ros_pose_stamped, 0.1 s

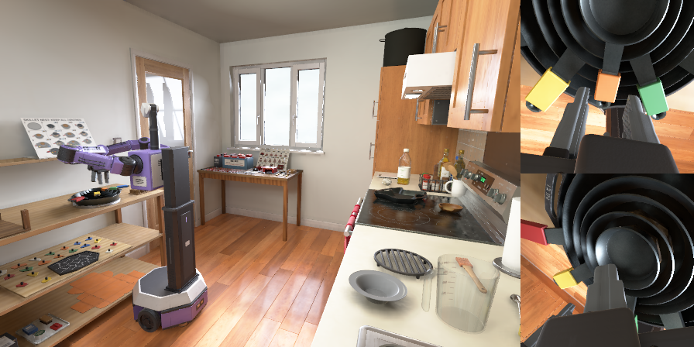R 489 131 159, -27 46 -85, 42 -73 -53, 0. L 375 146 158, 0 0 -100, -9 -100 0, 36. Base. Camera -1265 1535 574, 34 -92 -19, -94 -34 0
right_pose: {position: {x: 0.4888, y: 0.1309, z: 0.1588}, orientation: {x: -0.928, y: -0.249, z: 0.072, w: 0.267}}
right_gripper: {position: 0.0000}
left_pose: {position: {x: 0.3753, y: 0.1459, z: 0.1579}, orientation: {x: -0.999, y: 0.047, z: 0.000, w: 0.001}}
left_gripper: {position: 0.0362}
base: {forward: 0.0000, left: 0.0000, turn_left: 0.000}

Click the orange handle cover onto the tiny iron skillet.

right_pose: {position: {x: 0.4851, y: 0.1208, z: 0.1638}, orientation: {x: -0.928, y: -0.249, z: 0.072, w: 0.267}}
left_pose: {position: {x: 0.3719, y: 0.1511, z: 0.1622}, orientation: {x: -0.998, y: 0.056, z: 0.000, w: 0.001}}
